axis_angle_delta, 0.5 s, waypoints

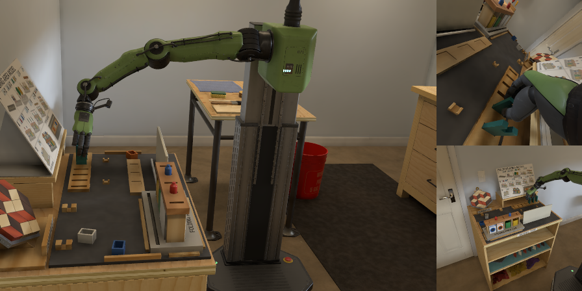R 212 -766 70, 1 -17 -99, 100 3 0, 18, tips 15 30 124, 23 64 126, 6 64 125, -10 40 66. Base. Camera 1835 -624 701, -92 19 -34, 18 98 8

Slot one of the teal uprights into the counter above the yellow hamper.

position: 0.0 0.0 -0.1; gripper: 0.3; thumb: 0.0 0.7 0.0; index: -0.2 -0.8 0.0; middle: -0.2 -0.8 0.0; ring: 0.0 0.0 0.0
base: 0.0 0.0 0.0
